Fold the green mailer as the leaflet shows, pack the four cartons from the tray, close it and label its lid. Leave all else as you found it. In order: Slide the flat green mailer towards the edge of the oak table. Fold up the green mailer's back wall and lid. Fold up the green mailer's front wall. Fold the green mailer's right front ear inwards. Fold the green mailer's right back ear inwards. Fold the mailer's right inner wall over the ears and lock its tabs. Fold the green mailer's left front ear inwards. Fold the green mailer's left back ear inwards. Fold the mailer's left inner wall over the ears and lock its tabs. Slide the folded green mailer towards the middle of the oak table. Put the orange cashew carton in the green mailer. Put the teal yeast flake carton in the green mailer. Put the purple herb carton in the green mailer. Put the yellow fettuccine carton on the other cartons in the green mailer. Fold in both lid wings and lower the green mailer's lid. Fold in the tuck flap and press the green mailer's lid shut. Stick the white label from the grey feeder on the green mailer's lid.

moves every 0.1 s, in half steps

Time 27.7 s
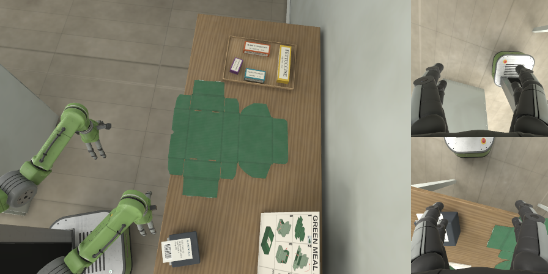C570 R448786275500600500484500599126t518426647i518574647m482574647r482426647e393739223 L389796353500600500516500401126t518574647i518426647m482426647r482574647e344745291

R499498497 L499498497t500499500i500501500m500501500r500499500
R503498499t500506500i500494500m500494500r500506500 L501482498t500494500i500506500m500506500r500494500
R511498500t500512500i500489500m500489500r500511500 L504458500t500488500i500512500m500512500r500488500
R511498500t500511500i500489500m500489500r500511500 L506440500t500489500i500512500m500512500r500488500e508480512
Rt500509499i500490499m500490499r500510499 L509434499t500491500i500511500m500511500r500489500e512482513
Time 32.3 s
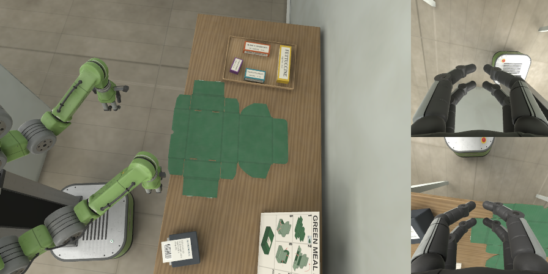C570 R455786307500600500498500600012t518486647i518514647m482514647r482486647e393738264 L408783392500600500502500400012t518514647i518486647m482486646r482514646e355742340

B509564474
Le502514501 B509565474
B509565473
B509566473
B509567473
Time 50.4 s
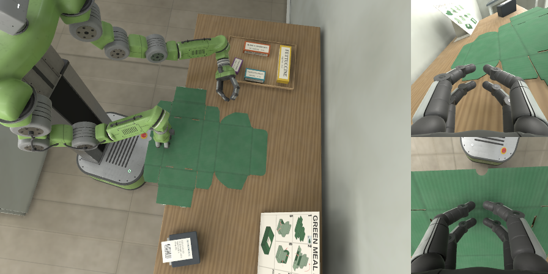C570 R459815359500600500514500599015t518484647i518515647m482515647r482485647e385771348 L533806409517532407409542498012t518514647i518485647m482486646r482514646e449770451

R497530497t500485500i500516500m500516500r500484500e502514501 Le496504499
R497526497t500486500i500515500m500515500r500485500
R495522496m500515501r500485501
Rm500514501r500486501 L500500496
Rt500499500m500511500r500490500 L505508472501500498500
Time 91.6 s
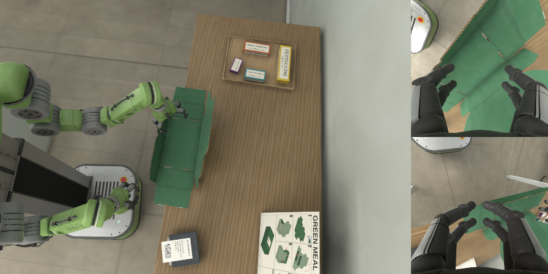C570 R432789293523589539510458590012t519486647i518514646m482514647r482486647e352771258 L469788371523597500580481557091t518554647i518446647m482446647r482554647e392771363

B499470513
B499480509
B499490505
hold
hold
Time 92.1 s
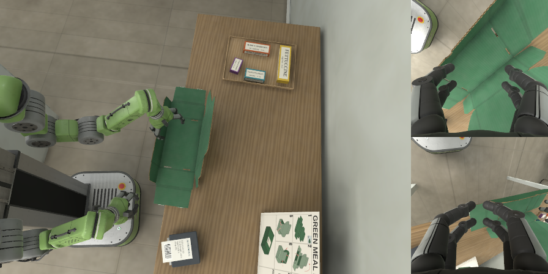C570 R432789286522589539508458591012t519486647i518514646m482514647r482486647e353771249 L466788365523597500578481559091t518554647i518446647m482446647r482554647e389771355

hold
hold
hold
R536518506497500503500 L496504500509526499500
R575536517493500506500 L493510508515552500500e493510502
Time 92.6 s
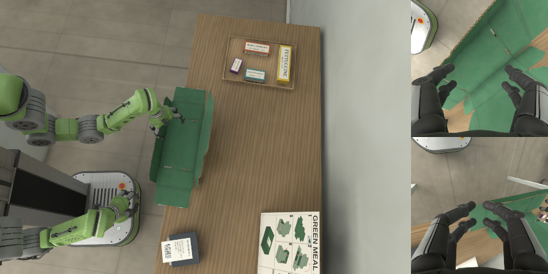C570 R434790287521590538508459591012t519486647i518514646m482514647r482486647e355772250 L466788366523597501582480554091t518554647i518446647m482446647r482554647e389771355

R598544524490500509500 L495516513519566501500e487508499
R598546524490500509500 L495518513519568501500e484504498
R596544523491500507500 L493518512519568501500e484504498
R595544520491500507500 L487522510519564505500e486502499
R597544521491502505500 L482544508513544527500
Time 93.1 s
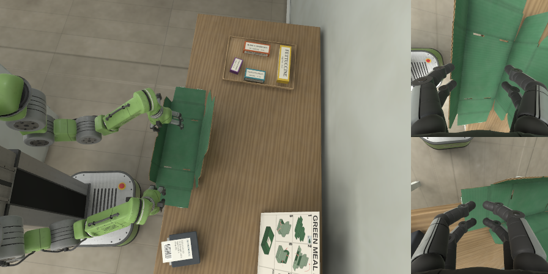C570 R459803293513594531511468594012t519486647i518514646m482514647r482486647e381772256 L465793369523597503597478497091t518554647i518446647m482446647r482554647e386773355

R591544521491502505500 L479572505507524548500
R559540513 L490588505501508558500
R524534505496500499500 L499586502497502557500
R500532500499500497500 L500554500498500538500
R496530499
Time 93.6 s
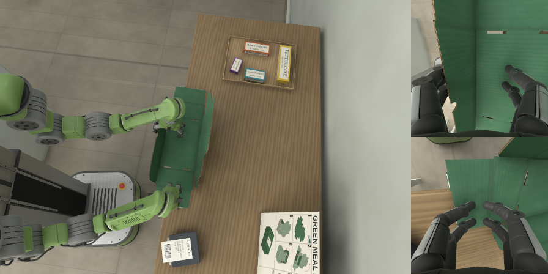C570 R472813296510596526512472595012t519486647i518514646m482514647r482486647e393772260 L462812370480598503597520485091t518554647i518446647m482446647r482554647e399764356

R494530498 Le503474499
R496528499 L497496497
R498524499 L512500496
L527502496
Rt500495503 L538504496
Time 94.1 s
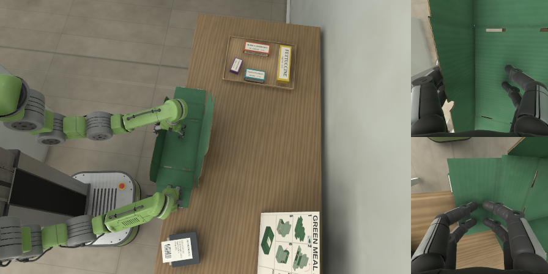C570 R471816295511596527512472595007t519491644i518514646m482514647r482487646e392774259 L464812369480598504597520486092t518554647i518446647m482446647r482554647e402764356

Rt500493504 L536506495
Rt500491504 L523516496
Rt499489505r500498501 L509524499
Rt499488505 L500520500
Rt499487505 L496518500
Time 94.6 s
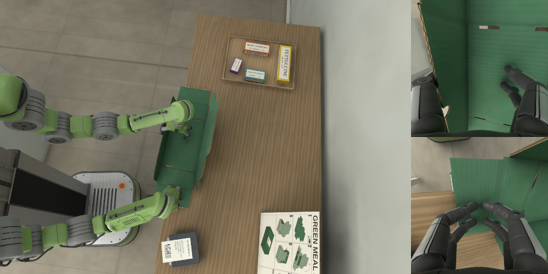C570 R472816296511596527512472595007t518492644i518514646m482514647r482487646e393774260 L469814369481598503597519485091t518553647i518446647m482445646r482551646e406766356

Rt500486506r500498501 L496516500500498504500r500504500
Rt500485506 Lt500501500m500501500
Rt500484506r500498501 Lr500505501
Rt500484506r500498501 Lr500506501
Rt500483506 L496502500r500507501
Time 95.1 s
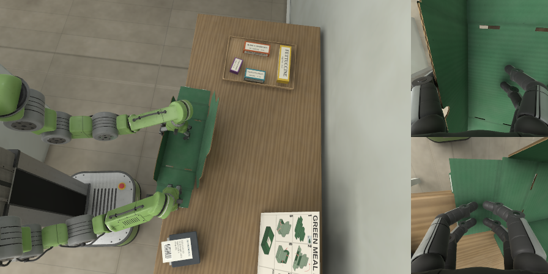C570 R472816296511596527512472595008t518490645i518514646m482514647r482486647e393774260 L469814369482598503597518486092t518554646i518446647m482446646r482551646e406766356

Rt501482506 L497488501
R496520500t501481506e494510500 L510486502502502505500r500507500e515466500
Re494510500 L523490501501504503500r500502500e523468501
Rt500481506 L526498500499506502500r500498500e529480503
Rt500480506 L524504499500506500500r500496500e525490501
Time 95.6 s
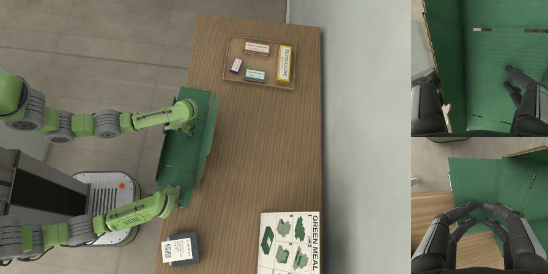C570 R472816296511596527512472595009t519489645i518514646m482514647r482485647e393774260 L473813369480598503596521483093t518554647i518446647m482446646r482557647e410761357

L515514500e515496500
Rt500479506 L506524500
L500520500500500500500
Rr500501499 L496518500i500503500m500503501
Rt500479506 Lr500502500
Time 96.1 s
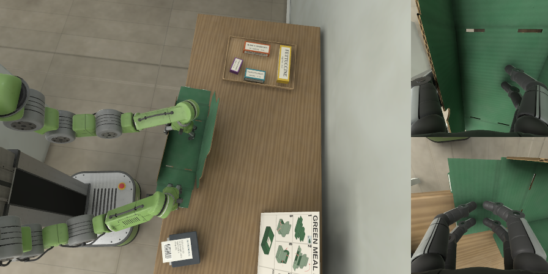C570 R472816296511596527512472595010t518488645i518514646m482514647r482485647e393774260 L475814369482598503597518482095t518554646i518444646m482444646r482553646e411760357

Li500504500m500504501
Lm500505501
L496502500i500505501r500503501
L496488500m500505501
L489490500t500499500i500505501
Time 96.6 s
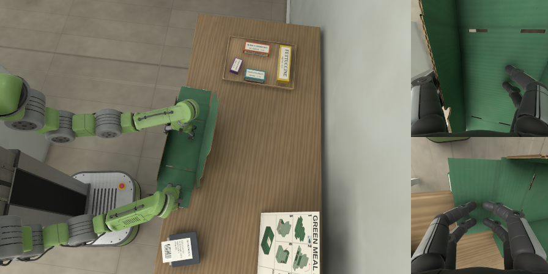C570 R472816296511596527512472595010t518488645i518514646m482514647r482486646e393774260 L474813369481598504596520482092t518554647i518447647m482446647r482556647e411760357

L485498500
L483514500r500499500
L491520501i500499500m500501500r500498500
L496520500i500497500m500501499r500498500
Lm500500499
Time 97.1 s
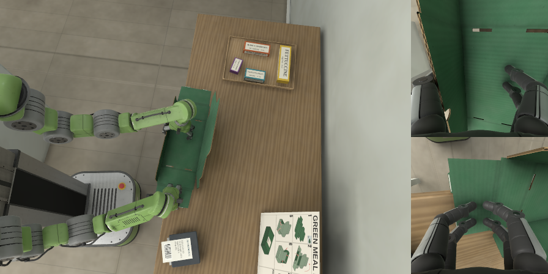C570 R472816296511596527512471595010t518488645i518514646m482514647r482486646e393774260 L472814369482598503597518482091t518554646i518447647m482449647r482555646e408761357

hold
Rt501479506 Lm500499500r500498501
R493518497 L494516500m500499500
R479494498502500501500 Lt500501500i500500499m500499500
R460468504508500501500 Lm500499500r500498501
R432466510517502500500 Lm500499500
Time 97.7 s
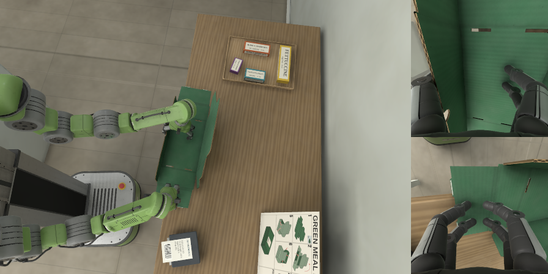C570 R468813297511595529512470594026t519473650i518514646m482514647r482486646e390774259 L473815369483598503597517482091t518553646i518446646m482447646r482554646e408762357

R411480519523502501500t500502500 Lm500499500r500498502
R397496522527502502500t500514497
R395502525529502503500t499516496 Lt500502500
R400504529533502502500t500511496 Li500500501
R411508540539502500500t500505498
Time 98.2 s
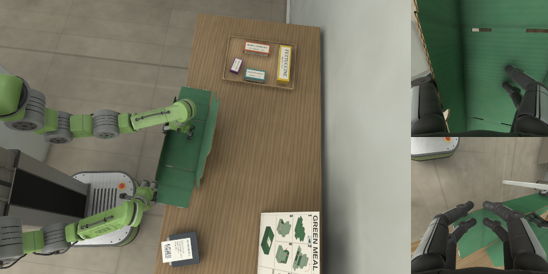C570 R447811302511587547515452586016t518483648i518514646m482514647r482486646e366778252 L473814369483598503597517482092t518554646i518446646m482446646r482555646e408762357

R450516562552500495500 Lr500497502
R493524577562498490500
R534516550546500492500 Lt500499500i500501500
R555506509
R565498489
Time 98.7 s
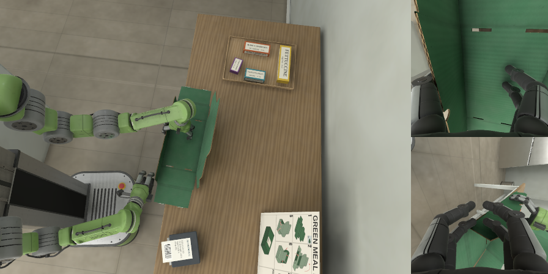C570 R442813315515562577512422561013t519486647i518514646m482514647r482486646e359784251 L473814369483599503597517482093t518554646i518446647m482446646r482555647e408762357

R565500489 Lr500497502
R564498502
R563498514
R557498529
R548498541
